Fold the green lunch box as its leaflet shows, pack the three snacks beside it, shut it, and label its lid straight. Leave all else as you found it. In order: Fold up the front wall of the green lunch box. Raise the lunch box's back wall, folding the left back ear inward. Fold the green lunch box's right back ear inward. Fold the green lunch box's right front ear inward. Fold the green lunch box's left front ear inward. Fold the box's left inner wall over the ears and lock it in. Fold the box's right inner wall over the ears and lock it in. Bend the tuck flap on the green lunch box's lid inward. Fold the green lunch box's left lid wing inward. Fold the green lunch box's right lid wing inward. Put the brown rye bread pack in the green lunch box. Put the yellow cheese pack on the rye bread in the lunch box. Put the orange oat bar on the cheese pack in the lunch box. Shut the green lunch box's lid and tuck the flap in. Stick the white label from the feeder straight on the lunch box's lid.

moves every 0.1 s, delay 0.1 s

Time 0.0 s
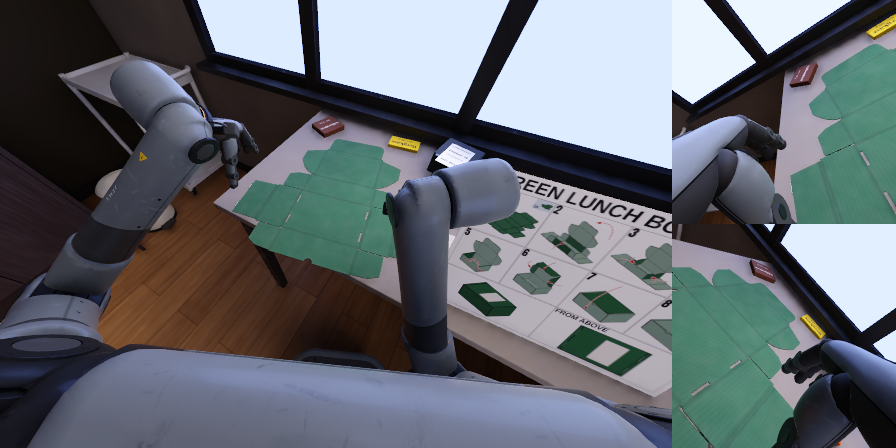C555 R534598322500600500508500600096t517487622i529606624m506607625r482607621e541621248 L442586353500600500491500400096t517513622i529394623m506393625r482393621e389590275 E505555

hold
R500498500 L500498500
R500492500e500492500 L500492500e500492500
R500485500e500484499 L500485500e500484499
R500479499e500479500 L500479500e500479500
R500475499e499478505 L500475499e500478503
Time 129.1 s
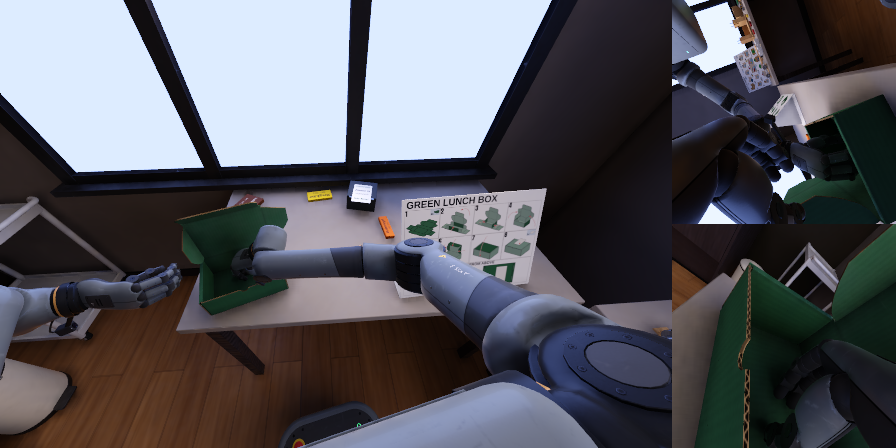C545 R430659346500600509401499516026t517526624i525568625m506568624r485569621e536592313 L394617323534534588407499537033t517478623i526428625m506428624r485428621e390605212 E486546

Rt503500500 L498501503499501500500
hold
hold
L499502502
hold
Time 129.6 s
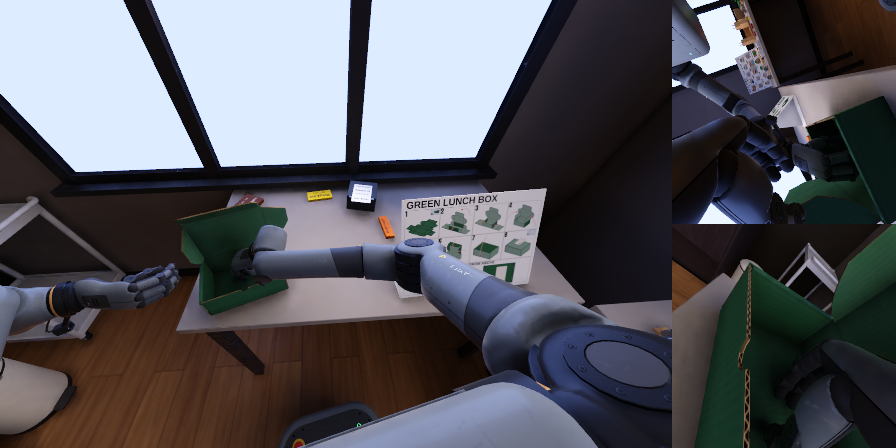C546 R429659346500600509401498516026t517525623i525568624m506568624r485569621e536592313 L394617322535534587407499537033t517478623i526428625m506428624r485428621e389605213 E486546

L499503503
L498504504
Rt503501501
hold
hold
R502501500t503498501i500504501m500503501r500502500 L502502501494493497500
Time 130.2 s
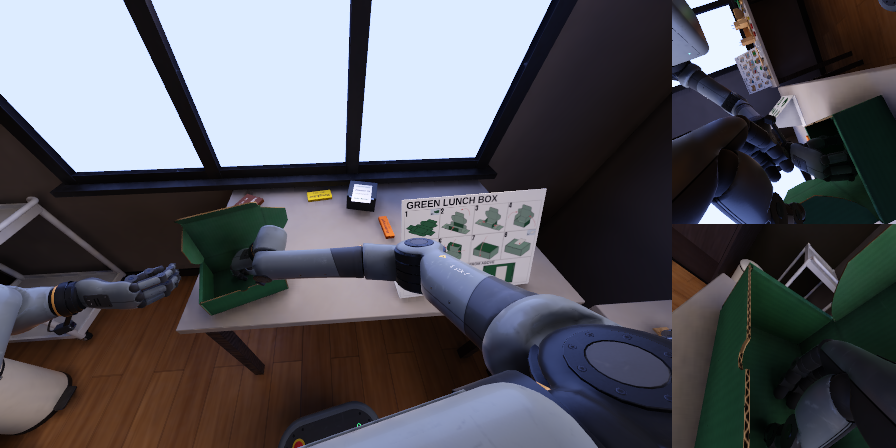C546 R429659345500600509401498516026t517525624i525568625m506568624r485569621e536592313 L394618323535534587407499537033t517478623i526428625m506428624r485428621e389605213 E486546

R502486501500500501500m500503500 L504502500487486495500
R503466501503499503500t502496500i500503500r500502500 L506501499485483495500
R507453498506496505500t498498500i500500499 L508499497485483496500
R514456497510492506500t497499499 L509499496485484496500
R518465497512489506500 L508501498485484495500
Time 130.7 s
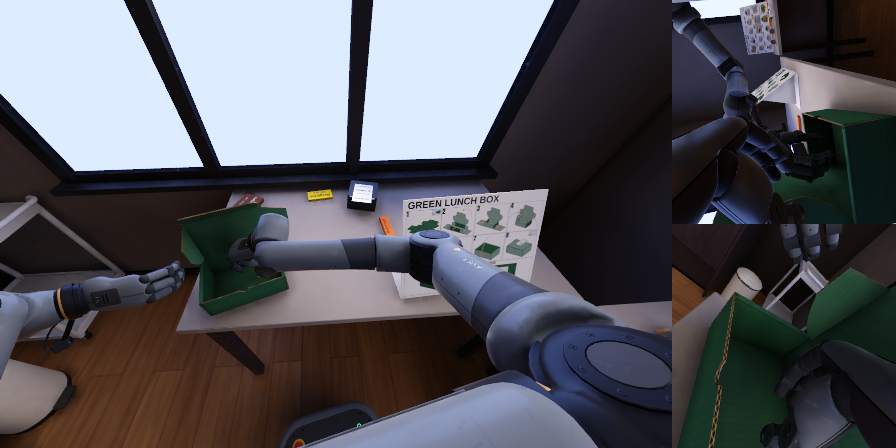C546 R432644345495599515401493512032t519523624i526571625m506570624r485571621e543589315 L396619322515553583401513510033t517478623i526428625m506428624r485428621e391604205 E486546

R519475499512487507500 L507502499485484495500
R518482501513484508500 L506501499485484495500
R519486503514481509500 L507501500486483495500
R520489504514479510500e532474505 L507502500486483495500i500501499r500501500
R519491505515478510500e527462509 L508503501485484495500t500499500i500501500m500501500
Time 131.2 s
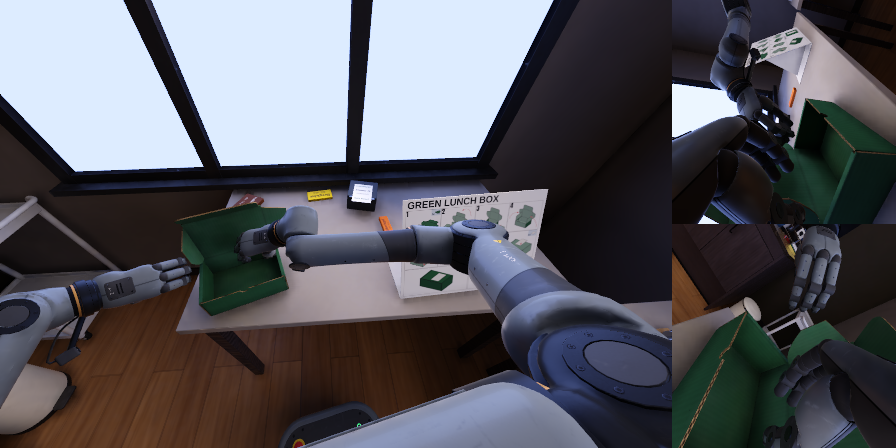C546 R442631346472590535405479478031t517523623i526571624m506571624r485571621e562584316 L400620321497575567405520474033t517478623i526429625m506428624r485428621e388599199 E486546

R517493505514478509500e517448513 L508502502486485495500t501500500i500501500m500499500
R513495504510483507500e505443513 L506502502489488496500t500496500i500503500m500501500e493493504
R507497503507490505500e490439514 L504502502493492497500t500499500i500501500e495495504
R506498503505493503500e480436512 L504502502495494498500
R509497505505493503500e482449506 L504502502495494498500i500499500
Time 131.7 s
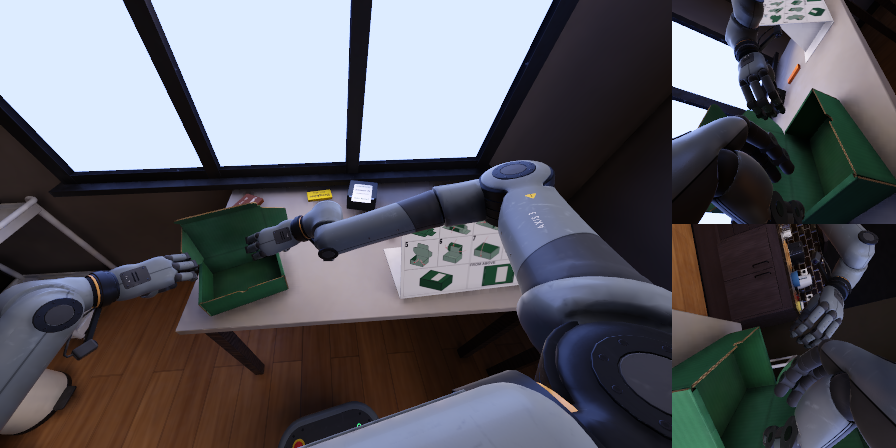C546 R448627348448576540420474446031t517523623i526571624m506571624r485571621e568557322 L403622321490587548415518450029t517476623i526431625m506429624r485429621e385595200 E486546

R509497505505492503500e488470502 L504502502495494498500i500499500
R511497504507489505500m500501500r500501500 L508504505493493497500m500501500r500501500
R514494506512483508500 L513506510491490497500
R518494508515479509500 L519512518490490496500t500498500i500502500r500502500
R518493509515478510500 L526517529493492496500t501490498i500506499m500502499
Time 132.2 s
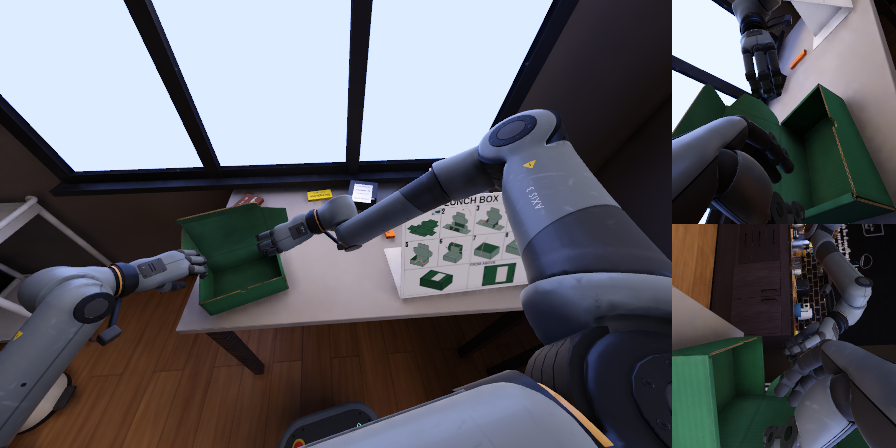C546 R454623351432562538438478425032t517523623i526571624m506571624r485572621e562540324 L408624324489593534425514436030t517477623i526430625m506430624r485430621e384596206 E486546

R513495507511482508500e499505501 L524516527496495497500t500497500i500502500m500501500
R506498503e508515500 L513507513t501490498i500506499m500504500
R501499500e516521498 L503501502500500500500t499504501i500498500m500500501
Re517522497
Re515524497
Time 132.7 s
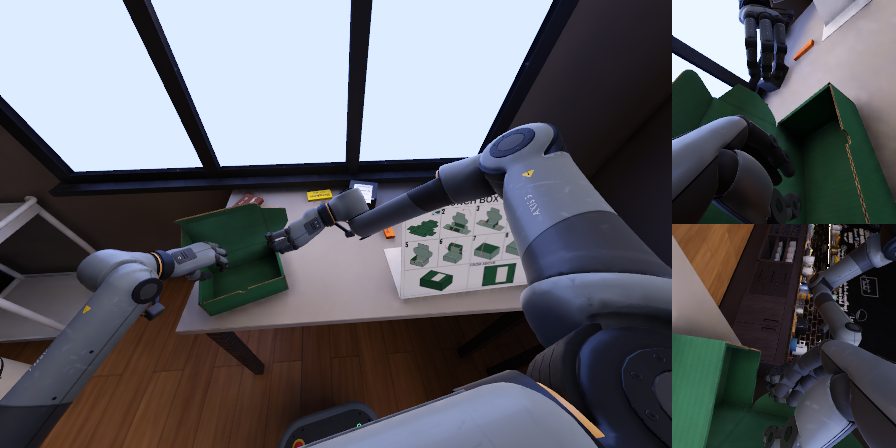C546 R459621353420551530456484412032t517523623i526571624m506571624r485572621e565544323 L415629332490596527429512430020t517470623i525434624m506433625r485431621e385601218 E486546

R500500501500500501500t500499500i500501500e513524496 L500501500
R505496507505493504500e507519497 L506512508496497499500t500501500
R511492511511484507500e498512500 L513526518491493497500
R511490516513481508500e488508504 L514535521488490496500
R506489521511481508500e477504506 L511539517488490496500
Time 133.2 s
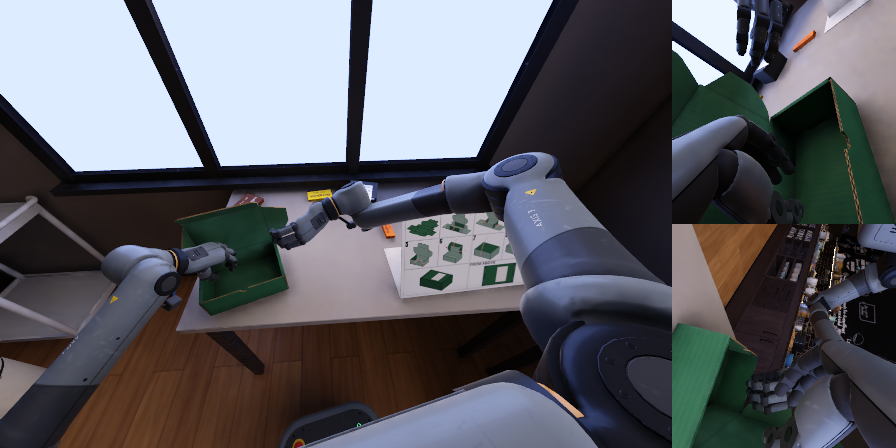C546 R462619356413543523471491405033t517522623i526572624m506572624r485572621e570554322 L419637337491598518435508425026t516474623i525432624m506432625r485431621e387604224 E486546

R495486529508485506500 L506539511492493497500
R484483537504490503500 L501537506497497499500
R481487532502494501500e448512505 L498528502
R486496521501497500500e459513501 L498516500500500500500
R491503515500499500500e467517497 L500509499
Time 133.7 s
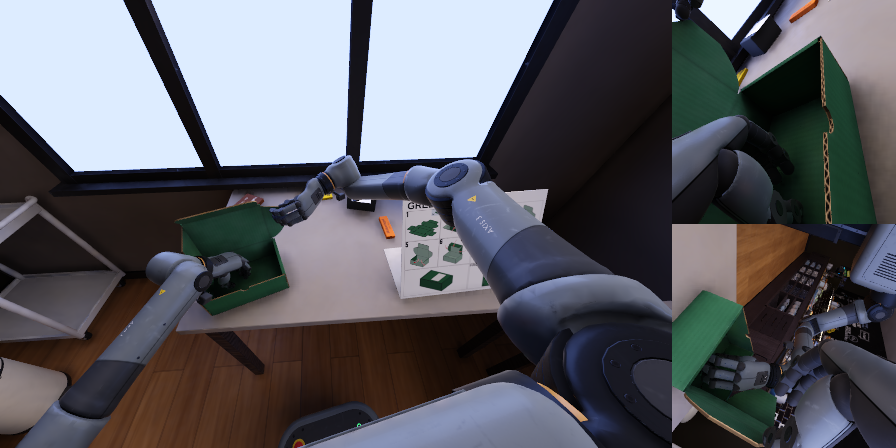C546 R457612371406534506493500400033t517522623i526572624m506572624r485572621e549560325 L421656341494600507442502419026t516475623i525432624m506432625r485431621e394609232 E486546

R494506515500499500500e461527491 L501507500
R494508511e460534486 L501508499
R494513504500500500500e472527486 Li500500501
R497519500e487513493
R500519500e494509494 Lt501497500m500501499
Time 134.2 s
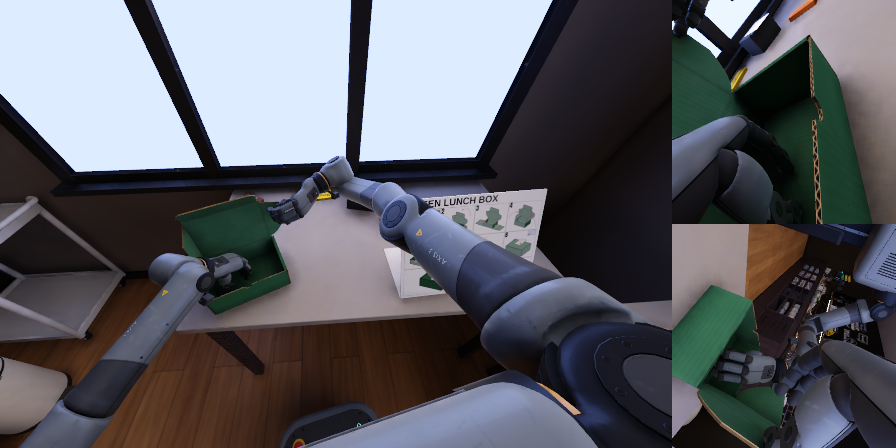C546 R454616375406534504496500400033t517522623i526572624m506572624r485572621e530573321 L421656342494600507442502419026t516475623i525433624m506432625r485431621e394609233 E486546

R501519499e499503497 Lt501492499i500502499m500503499
R500514499e502495501 Lt502489498i500504499m500503499
R500507501500501500500e503496502 Lt501491498i500503499
Lt501493499i500501500
Lt501499500m500499500
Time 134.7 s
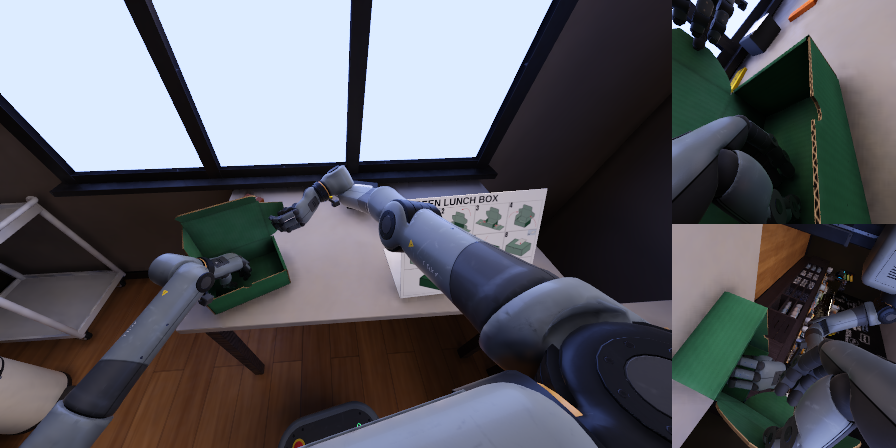C546 R454623374406534505495500400033t517522623i526572624m506572624r485572621e529574320 L421657342494600507442502419017t517469622i525436623m506434624r485431621e394609233 E486546

Rt500499501 Lt500502501i500498501
L499509499t500503501m500498501
L499511499t500504501i500497501
Rt500498500 L499513499
L498514498
L498515498
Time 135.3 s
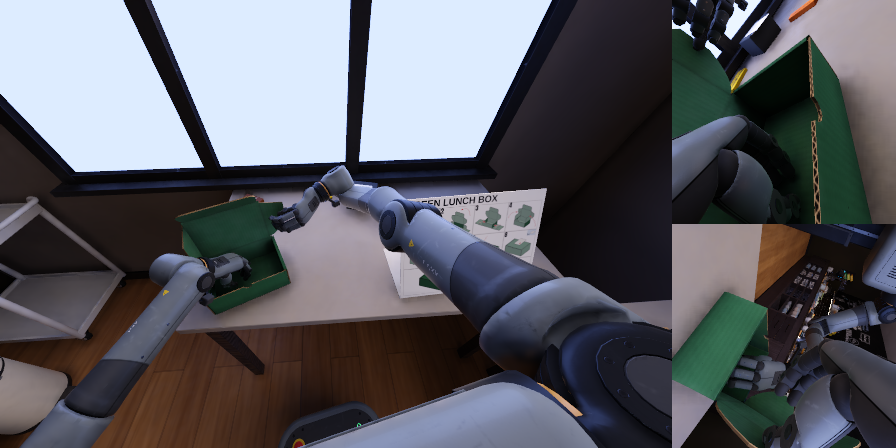C546 R454623374406534505495500400033t517522624i526572624m506572624r485572621e529574321 L421657342494599508442503419018t517469622i525437623m506433625r485431621e394609233 E486546

L498516498t500504501
hold
R499502503
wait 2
R501503504i500501500m500501500r500501500e502496501 L498516498
R509503505499502499500t500496500i500503500m500503500r500503500e517481509
R516500504499504499500i500502500m500502500r500502500e535469514
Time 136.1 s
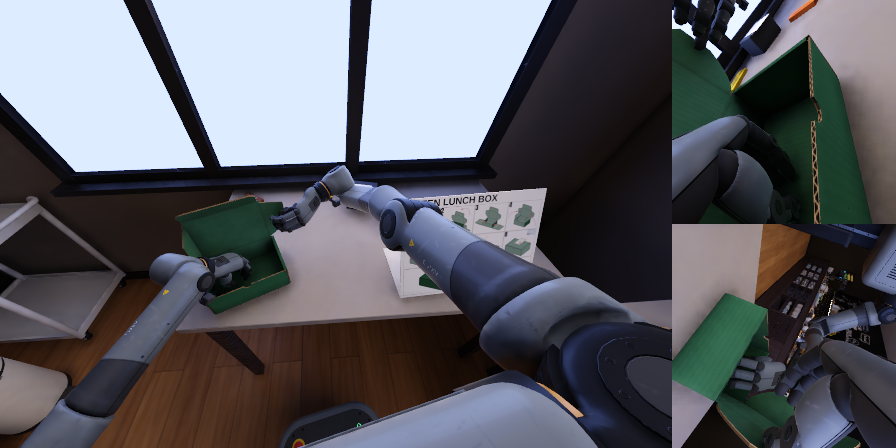C546 R455623375406534506494500400034t517521624i526572624m506572624r485572621e529573321 L421656342494599508442503419018t516470622i525437623m506433625r485431621e394609234 E486546

R513496505500505501500t500493499i500504500m500504500r500504500e533472511
R507497509500507500500t500498500i500501500m500502500r500502500e522485505
R496499513500508499500t500497500i500504500m500504500r500504500e510498501
R486500514500507500500e498506497
R480501505499504500500t500499500e493505498 L498517498
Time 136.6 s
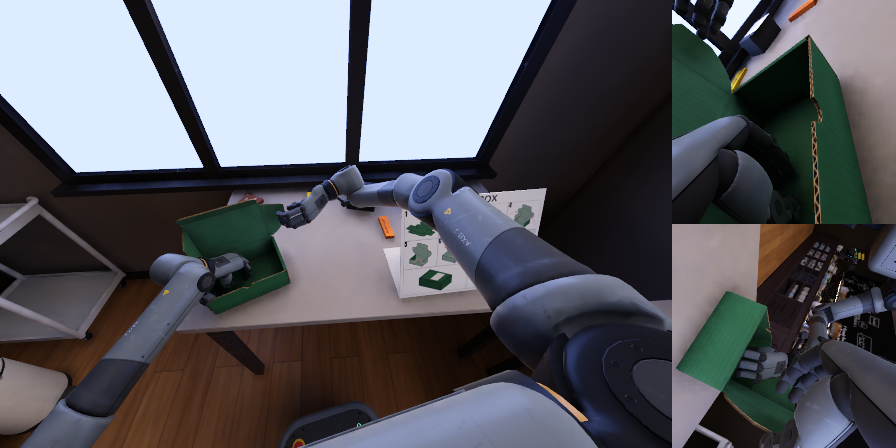C546 R459621379408534518481500402044t517516624i526577624m506577624r485577621e542564326 L420657342493599508442503419018t516470622i525437623m506433625r485431621e394609234 E486546

R478499496
R485499496500499500500
R494501500
R498503502
hold
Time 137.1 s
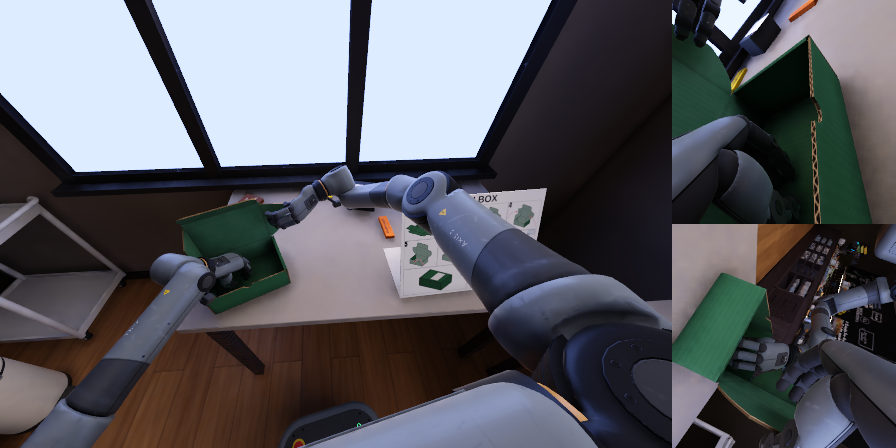C545 R452620377408534519480500402046t517515624i526578624m506578624r485578621e539564325 L421657342493599508442503419018t516470622i525437623m506433625r485431621e394609234 E486546

hold
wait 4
R504504490t500501500r500497500
R509505477500501499500t501509499i500496500m500498500r500495500
R509505471t502522496i499489499m500494499
R505508470499501500500t502526494i499487498m500493498
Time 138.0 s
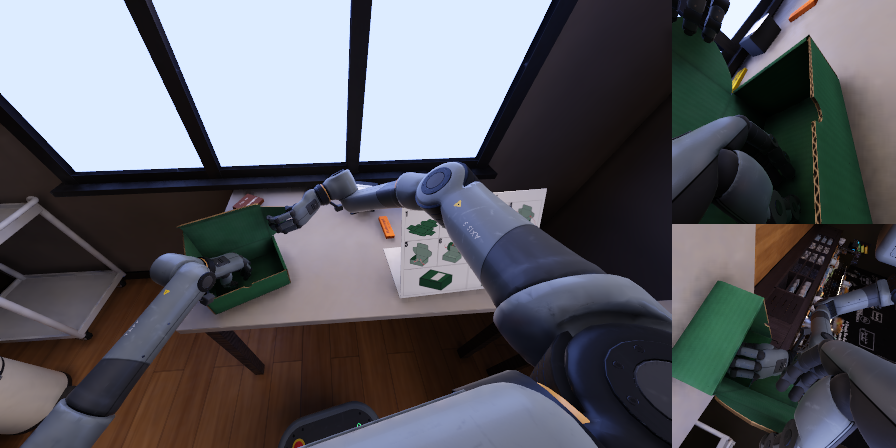C546 R454622372408535520479500402045t517516623i526577624m506578624r485576621e547559327 L421657342494599508442503419018t516470622i525437623m506433625r485431621e394609234 E486546

R495510471499502500500t503531490i499484496m500491498
R485509473500504500500t503525491i499489497m500494498e512495499
R476508478499506500500t499483504i501507502m500501501r500499500e504499499
R469506485499509499500t498474506i501511503m500503502e499506500
R465505494499513500500t498471506i501510503r500499500e498511499
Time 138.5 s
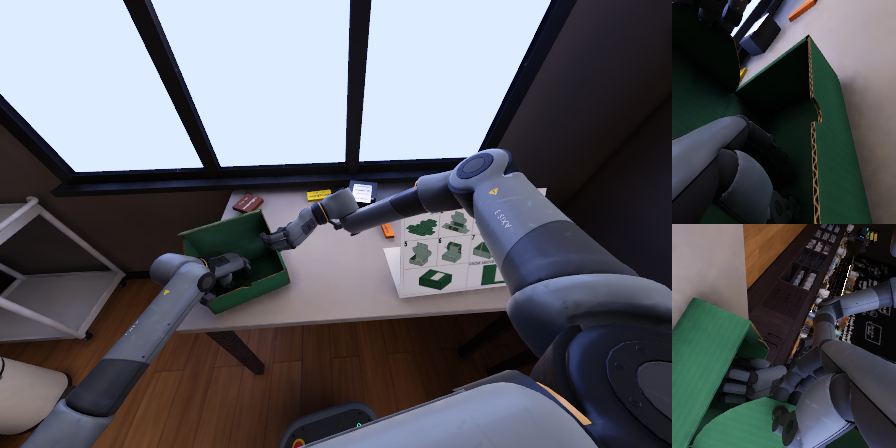C546 R450624357410534526472500404008t518541619i525563622m506568622r485573621e557555326 L420657342493599508442503419018t516470622i525437623m506433625r485431621e394609234 E486546

R465503502499515500500t499481502i500503501
R468503507499516500500
R470503512500516500500t500496500
R472505517500515500500t500501500
R476506518500513500500t500505500
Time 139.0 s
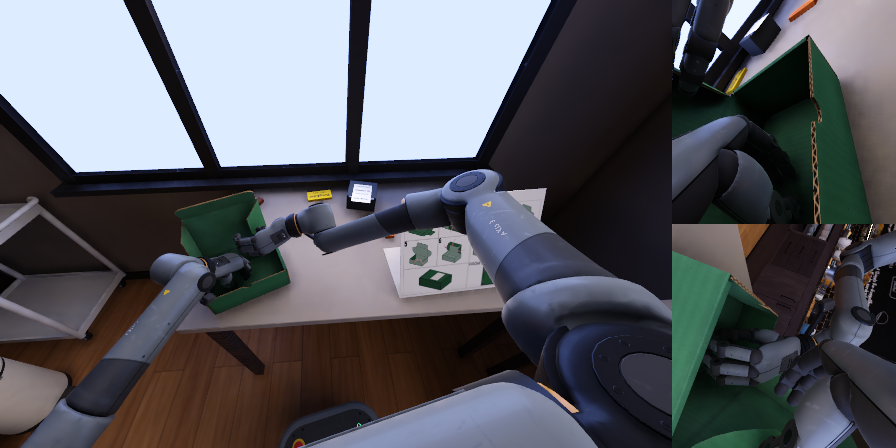C545 R434625358421534550447500415045t516510624i526572625m506571624r485572621e555565325 L420657342493599508442503419018t516470622i525437623m506433625r485431621e394609234 E486546

R495504505500504499500t501506500
R515501490500494500500t501507500
R525499486499489500500t501508499
R528498488499488500500t500507499
R529497495500487500500t500506499
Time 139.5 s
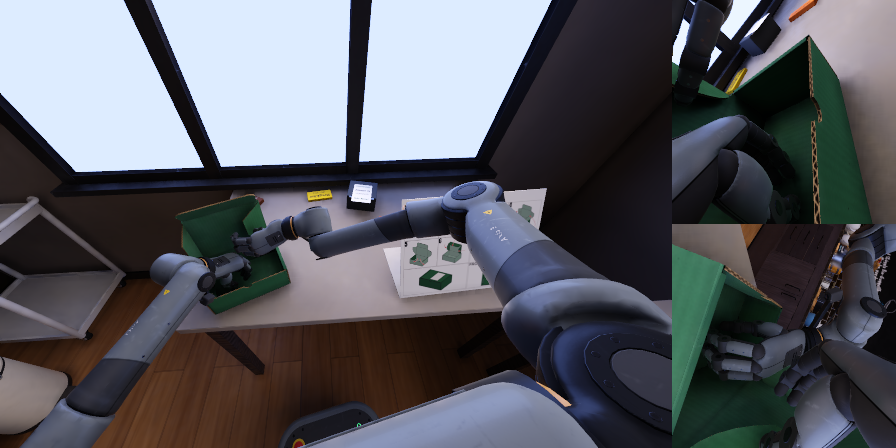C545 R435626357422534552445500417038t517517624i526572625m506571624r485572621e557566324 L420657342493599508442503419018t516470622i525437623m506433625r485431621e394609234 E486546

R531497502500487500500t500505500e507472503
R534495508499488499500t500503500
R537493510499488499500t499500500
R541490509499487500500t500498500
R541489507499487500500t500498500
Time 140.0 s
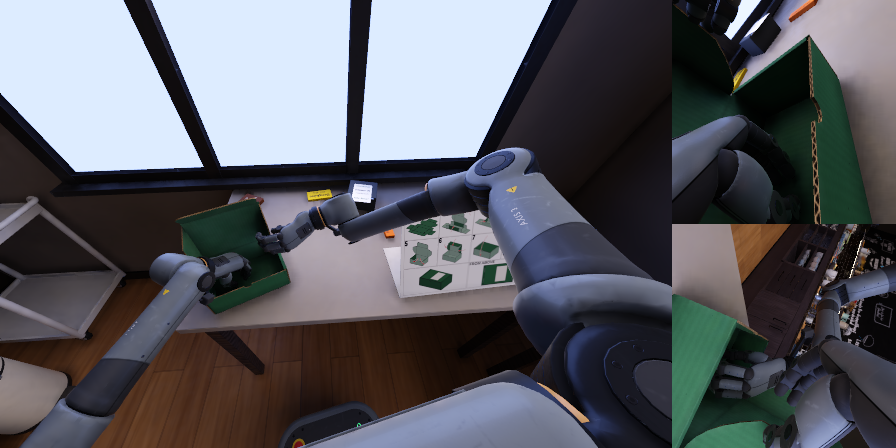C546 R453622356412534534464501407032t517524624i526572625m506571624r485572621e563553325 L421656342493599508442503419018t516470622i525437623m506433625r485431621e394609234 E486546

R526493505499491499500
hold
R500502502
hold
R497503502
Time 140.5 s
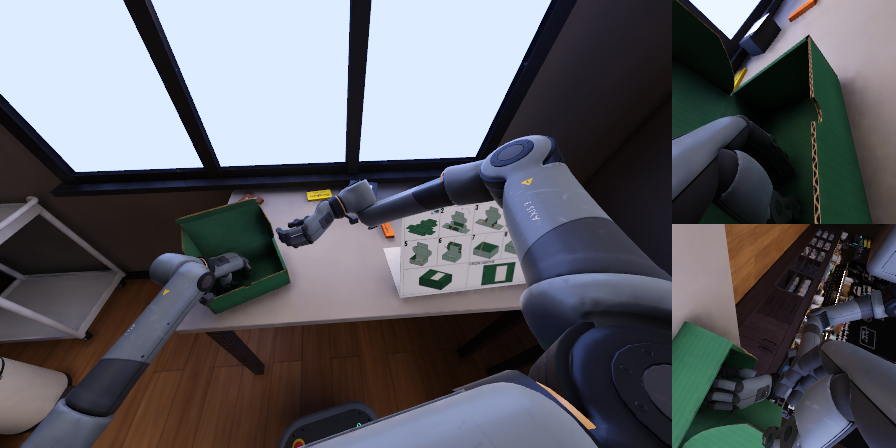C546 R464618357409534522476500403033t517522624i526572625m506571624r485572621e567549324 L421656342493599508442503419018t516470622i525437623m506433625r485431621e394609234 E486546

R486507503500502500500
R473512504500504500500e484509504
R468514503500506500500e482511505
R468513501500506500500
R470512495499507500500
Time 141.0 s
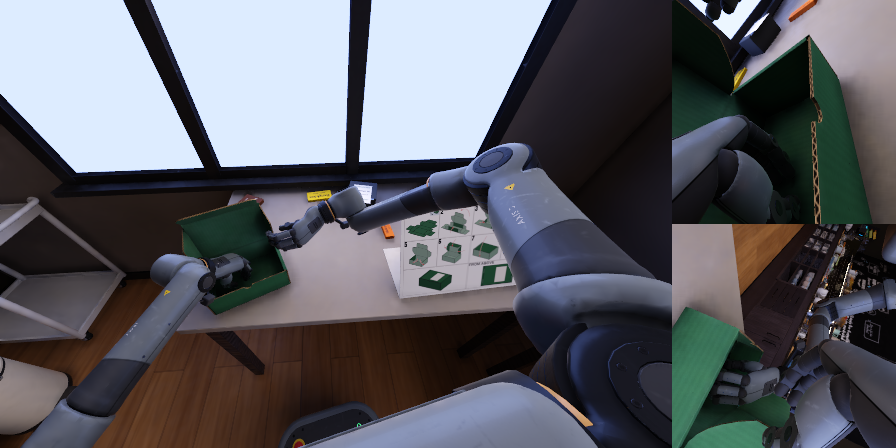C546 R455622357410534527471500404033t517522624i526572625m506571624r485572621e561553325 L421657342493599508442503419018t516470622i525437623m506433625r485431621e394609234 E486546

R470510492499508500500
R469507495500510500500
R467504503500513499500
R468503510500514500500
R470504514500515500500
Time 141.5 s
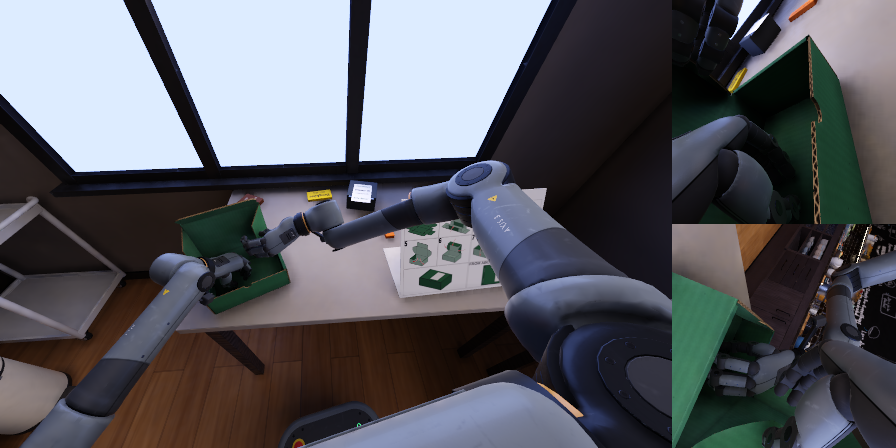C545 R438625356416534543455500411034t517521624i526572625m506571624r485572621e556561326 L420656342493599508442503419018t516470622i525437623m506433625r485431621e394609234 E486546

R473506518499514500500t500501500
R476507520499512500500
R485506515500507500500
R496503506
R509500495500496500500
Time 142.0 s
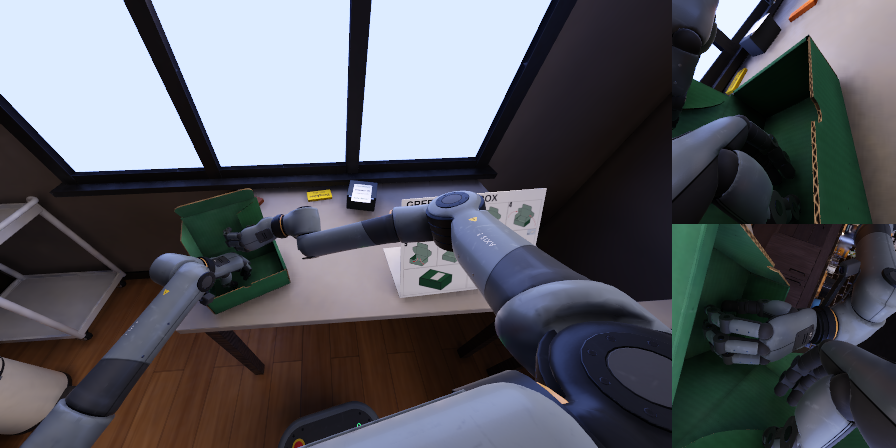C545 R427627363428534560436500423033t517522624i526572625m506571624r485572621e550573323 L421656342493599508442503419018t516470622i525437623m506433625r485431621e394609234 E486546

R520498487500491500500e516476505
R527496485500489500500e519470505
R529496487499488500500t500499500e518472503
R530497493499488499500e513473503
R532498500500487499500t499499500
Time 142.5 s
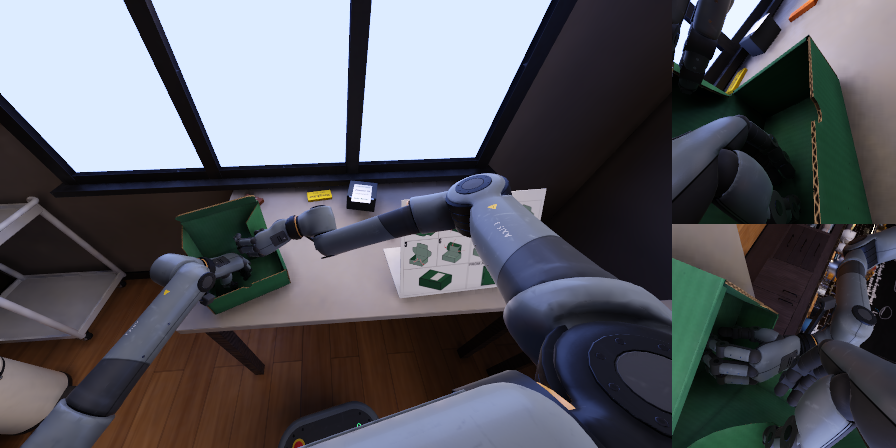C545 R437625356420534549448500415033t517523624i526572625m506571624r485572621e559563325 L420657342493599508442503419018t516470622i525437623m506433625r485431621e394609234 E486546

R535496506500487500500
R537493509499488500500
R541490509499487499500
R541489507499487499500
R526493505499491499500t501500500e507487499
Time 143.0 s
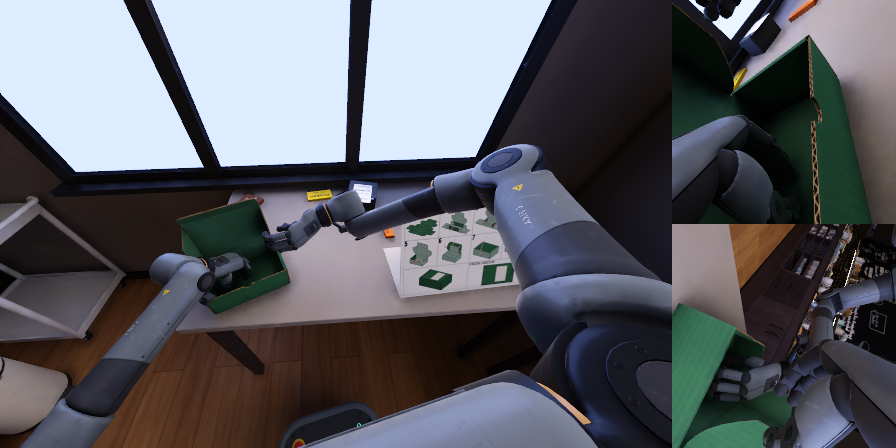C546 R457620356411534530468500405033t516522624i526572625m506571624r485572621e565551324 L421656342493599508442503419018t516470622i525437623m506433625r485431621e394609234 E486546

R509499503e501493500
Re500498500
hold
hold
L498516498
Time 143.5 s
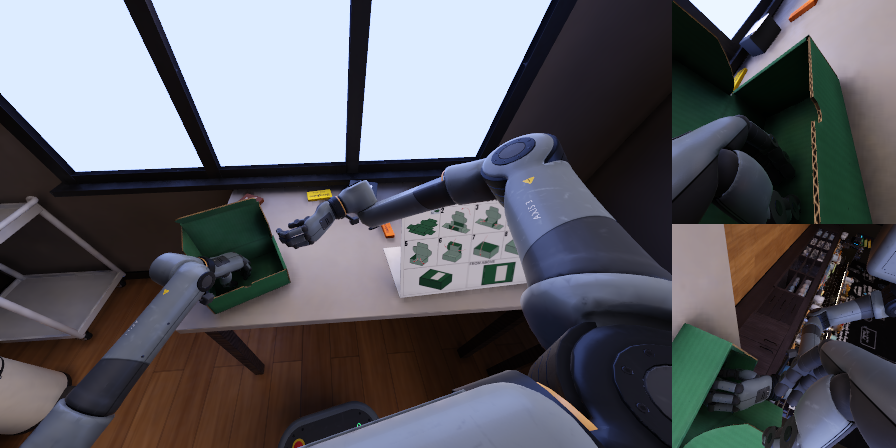C546 R464618356409535523476500403033t517522624i526572625m506571624r485572621e567548324 L421656342493599508442503419018t516470622i525437623m506433625r485431621e394609234 E486546

hold
R499499502496505499500t500496500i500504500m500504500r500504500 L498509498t500504502i500495502m500499500
R499494502490514497500 L498496498499499500500t500505502i501494502m500498500r500499500
R500490501486520496500t500495500i500505500m500505500r500505500 L499478498500498500500t500507501i501493501m500497500r500498500
R501488498486522496500t500494500i500505500m500505500r500505500e521489491 L500458498503497501500t500505500
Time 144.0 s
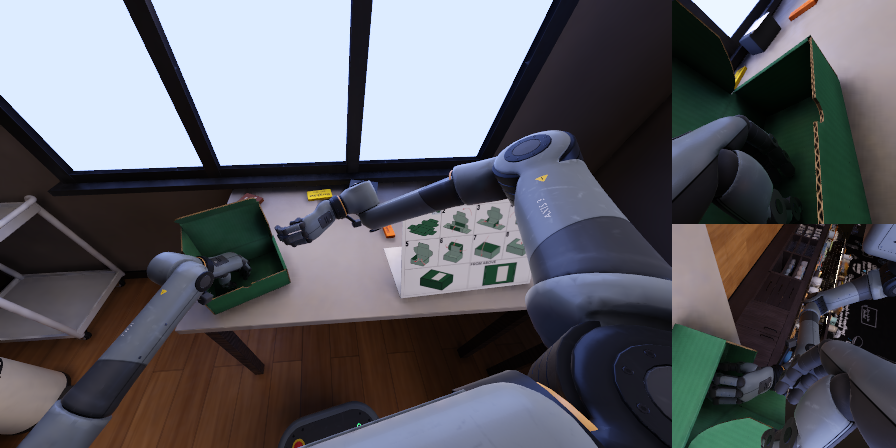C546 R465616356414540531462491408040t517519624i526575625m506575624r485576621e571546321 L421654341494600506443502418024t516473624i525433625m506431625r485431621e394609232 E486546

R502487497486522496500 L499451492507500502500
R502488498485521496500t500493500i501506500m500507500r499506500 L496456485511506504500
R501491500485521496500t500497500i500503500m500503500r500503500 L493466475509510503500
R502492503485522496500t500493500i501507500m500508500r499507500 L491476463504511501500
R504494505486521496500t500497500i500503500m500503500r500503500 L491486456498510499500
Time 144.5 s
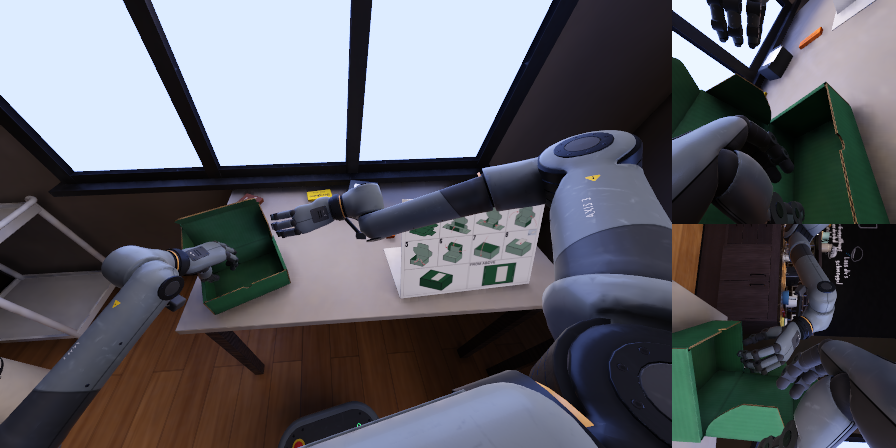C546 R466611357435558549428473437054t517512624i527582625m506582624r484582621e582544316 L418632333490597521436510424030t516477623i526430624m506429625r485429621e388604223 E486546

R506496505486520496500t500492500i501508500m500508500r499508500 L492493453494508498500e491482465
R509499508486520496500t500497500i500502500m500502500r500502500 L493498452491507498500e495484466
R514502514486521496500t500493500i501507500m500507500r499507500e513548484 L493500451490507497500
R517505519486522496500t500497500i500503500m500503500r500503500e507536487 L492500450490508496500
R519509522486522496500t500492500i501508500m500508500r499508500e501527492 L491500449489508496500
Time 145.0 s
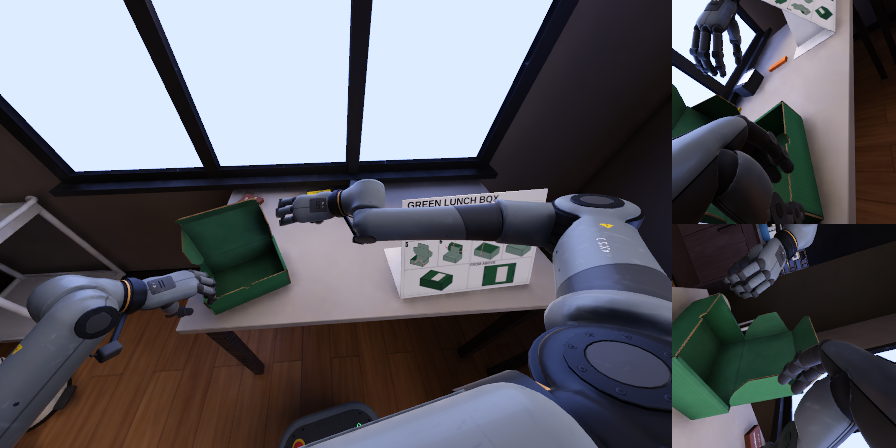C546 R472611362461577551408468478070t517504624i528590625m506590625r484591621e591563309 L414629306496599510425504434030t516477623i526430624m506429625r485429621e383594202 E486546

R521513524486522496500t500496500i500503500m500503500r500503500 L493500456491506497500
R522515526486522496500t500493500i501507500m500507500r499507500 L497500476495503499500
R523517526485522496500t500496500i500504500m500504500r500504500 L499501493497501500500
R523517528485522495500t500494500i501506500m500506500r499506500
R523518527485521495500m500504500
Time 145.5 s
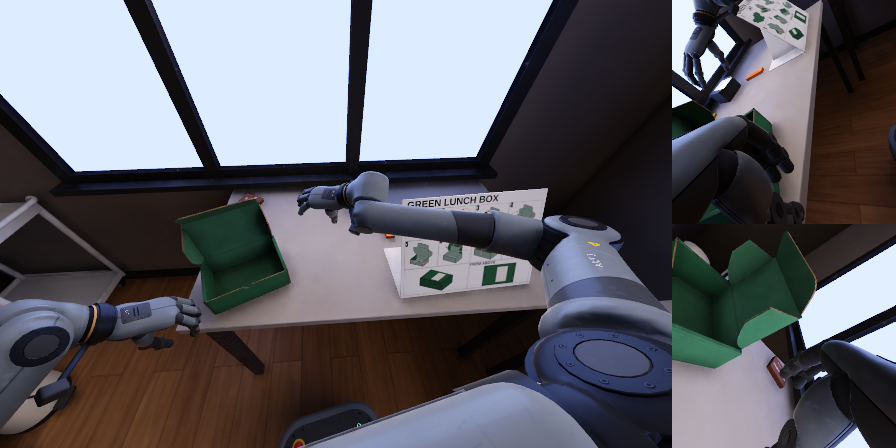C546 R485620375487592537407476527087t517495624i528599625m506598625r483599622e591572307 L412629291499600500420500439031t516477623i526430624m506429625r485429621e384588191 E486546

R523516526486521496500t500495499i500504499m500505500r500505499
R523516526486521496500i500503499m500504500r500504499
R524517527486522495500t500496499i500504499m500505500r500505500
R520515523488518496500
R510508512494509498500r500502500
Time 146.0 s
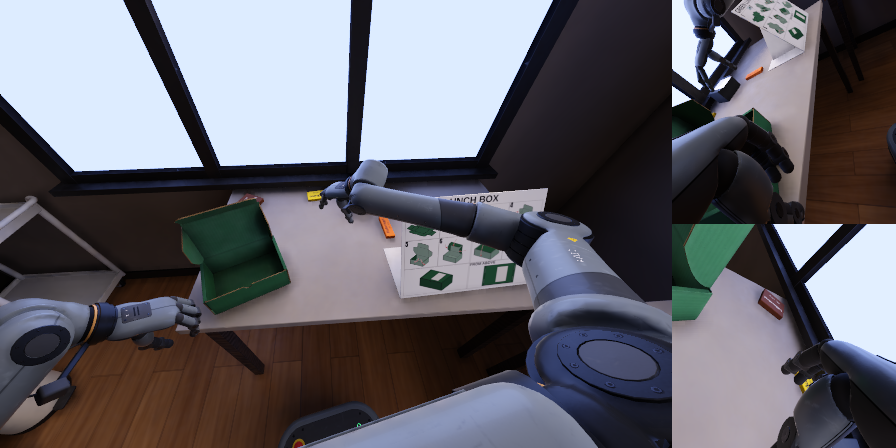C546 R499629389505599511425497566096t516489622i529605624m506606625r482606621e584574311 L412629291500600500420500439031t516477623i526430624m506429625r485429621e384588191 E486546

L500500500
R500499499500500500500
R500499499500500500500
hold
hold
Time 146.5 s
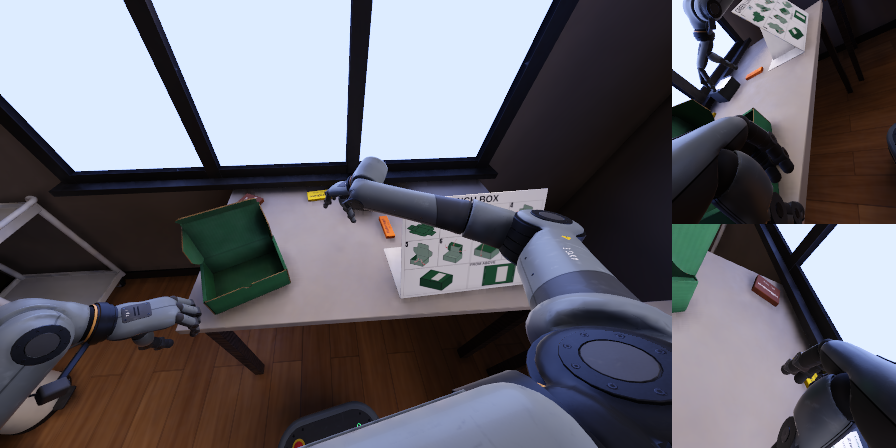C546 R500630390507600507428500569096t516488622i529605624m506607625r482607621e582574312 L412629291500600500420500439031t516477623i526430624m506429625r485429621e384588192 E486546

hold
R501499498 L500499499
R502498497 L501498498
L501499498
hold
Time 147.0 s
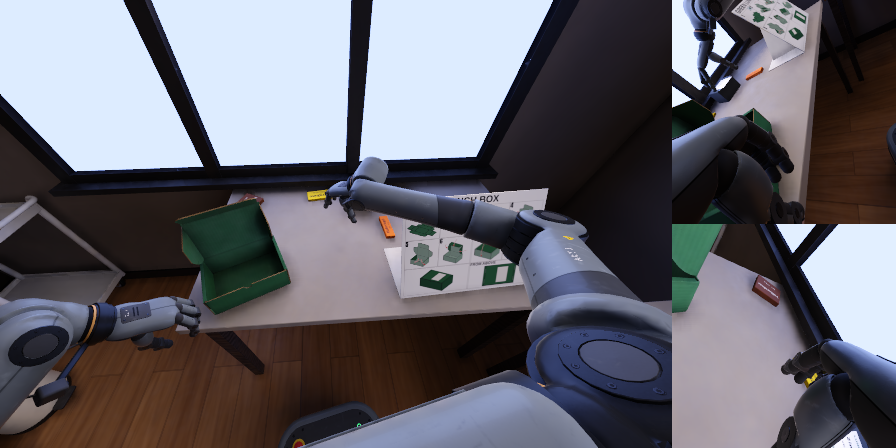C546 R501630390507599507428500569096t516488622i529605624m506607625r482607621e583574312 L413629291500600500420500439031t516477623i526430624m506429625r485429621e384588191 E486546

hold
hold
R500498500 L500498500
R500492500e500491501 L500492500e501493500
R500485500e500483500 L500485500e501485500
R500479500e500479500 L500479500e501480500
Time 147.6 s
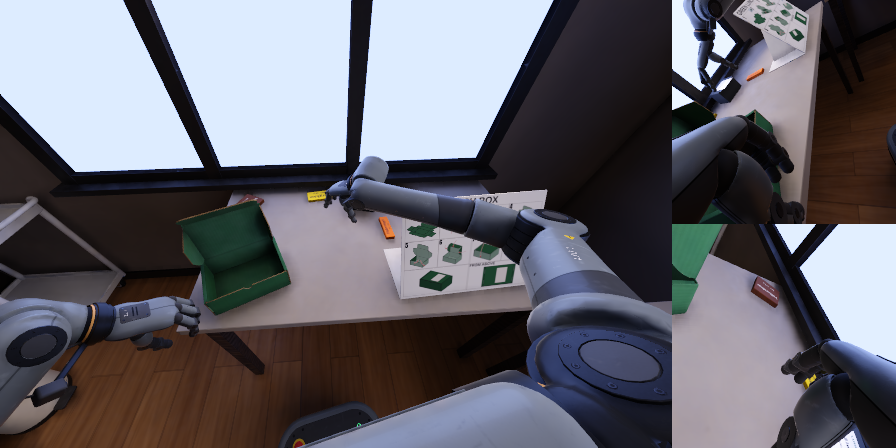C546 R501630390507599507428500569096t516488622i529605624m506607625r482607621e583575312 L412628291500600500420500439031t516477623i526430624m506429625r485429621e384589191 E486546

R500475499e500477500 L500475499e500478500
R500473500e501476501 L500474500e499477500
R500477500e500478500 L500477500e499479500
R500481500e500480500 L500480500e500480500
R500481500e500480500 L500480500e500480500
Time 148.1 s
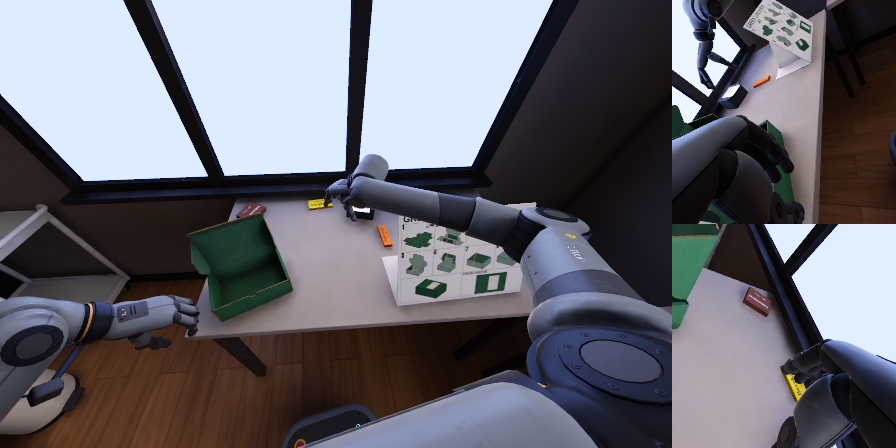C546 R501628390507599507428500569096t516488622i529605624m506607625r482607621e583574312 L412627291499600500420499439031t516477623i526430624m506429625r485429621e384589191 E486546

R500481500e500480500 L500481500e500480500
R500481499e500481500 L501481500e500480500
R500481500e500481500 L500481500e500480500
R500481500e500481500 L500481500e500481500
R500484500e500482500 L500484500e501482499
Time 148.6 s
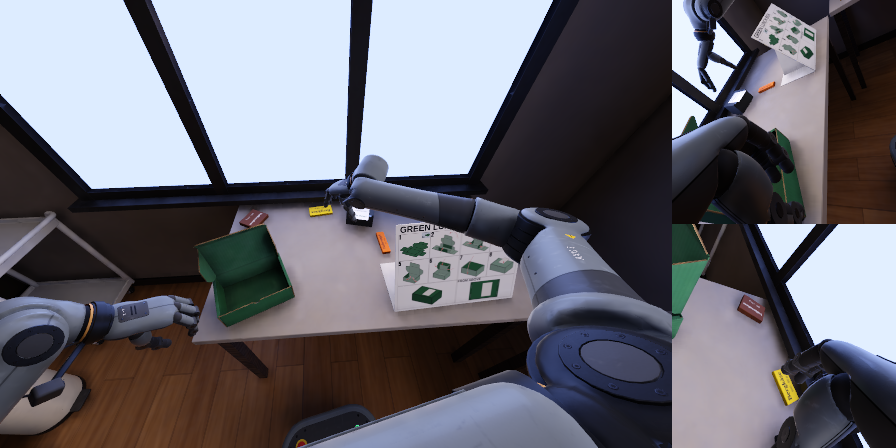C546 R501629390507599507428500569096t516488622i529605624m506607625r482607621e583574312 L412627291500600500420500439031t516477623i526430624m506429625r485429621e384589191 E486546

R500490500e499487499 L500491500e502486499
Le501493499
hold
hold
L500499500
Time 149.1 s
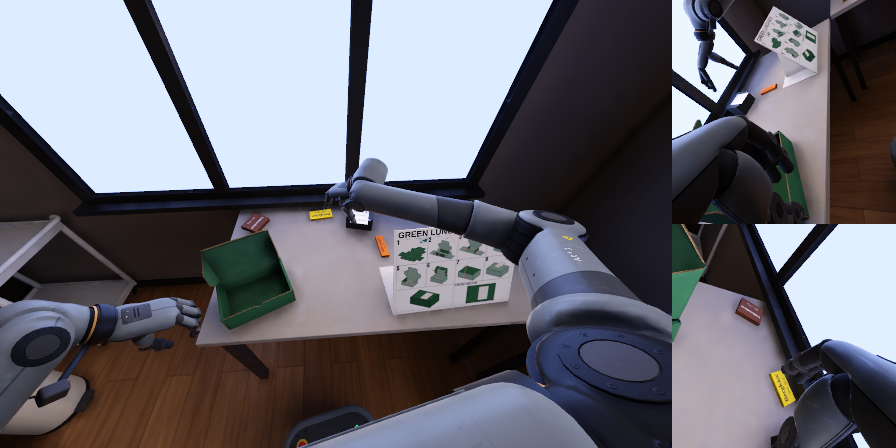C546 R501631390507600507428500569096t516488622i529605624m506607625r482607621e583574312 L412629291500600500420500439031t516477623i526430624m506429625r485429621e384588191 E486546

hold
B503500503
B512500512
B525501527
L498501503 B538502543
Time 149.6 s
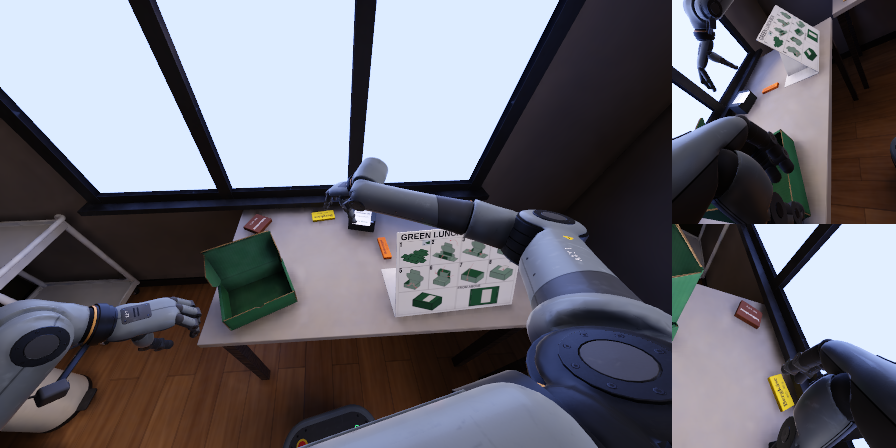C545 R500630390506599508428499569096t516488622i529605624m506607625r482607621e584574311 L412629291499600500420500439031t516477623i526430624m506429625r485429621e383589193 E486546

R495504505 B548502553
B556503559
L498501501 B560503563
B560504564
B557503560
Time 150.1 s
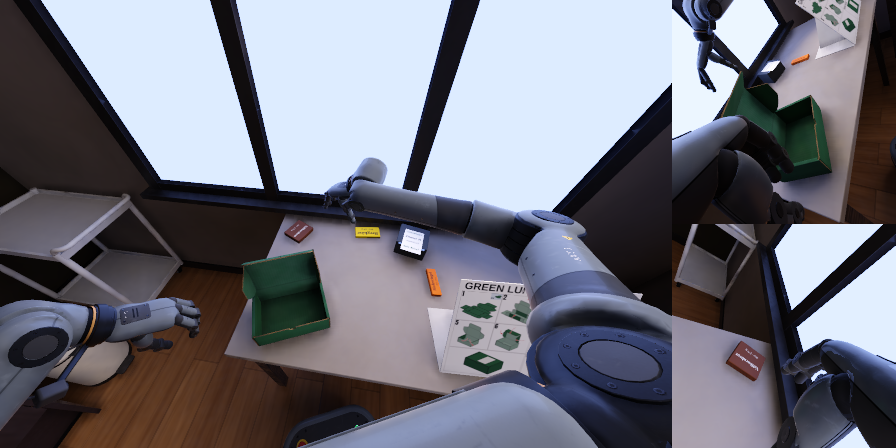C546 R500631389507600507428500569096t516488622i529605624m506607625r482607621e586574306 L412629290500600500420499439031t516477623i526430624m506429625r485429621e384588190 E486546

B551503553
B542502543
R501498498 B530501531
B517501516
R504496496 L503498497
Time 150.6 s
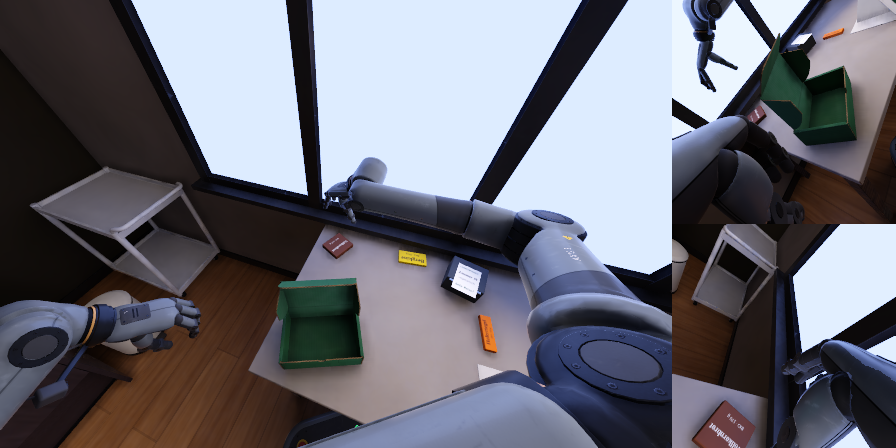C546 R501631389507600507428501569096t516488622i529605624m506607625r482607621e584574309 L413629290500600499420500439031t516477623i526430624m506429625r485429621e385588189 E486546

hold
R503498497 L502498497
hold
hold
hold
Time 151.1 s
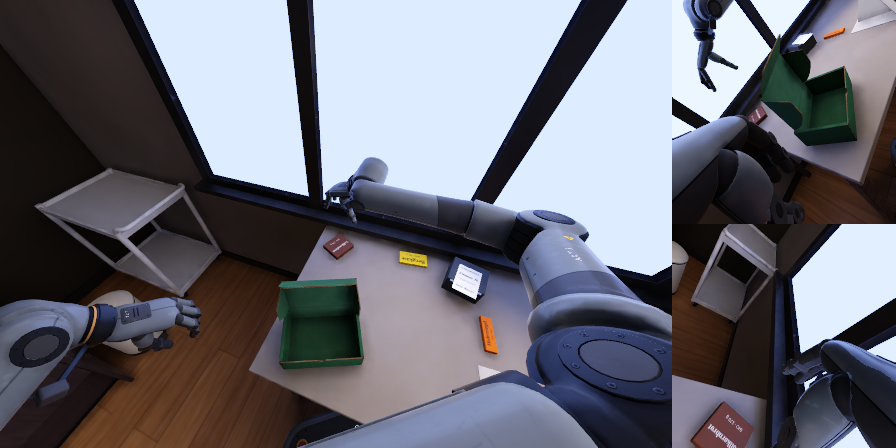C546 R501630390507599507428500569096t516488622i529605624m506607625r482607621e583574312 L412629291499600500420500439031t516477623i526430624m506429625r485429621e384588191 E486546

hold
hold
R499524505500501500500
R497550513500502500500
R496561516500503500500
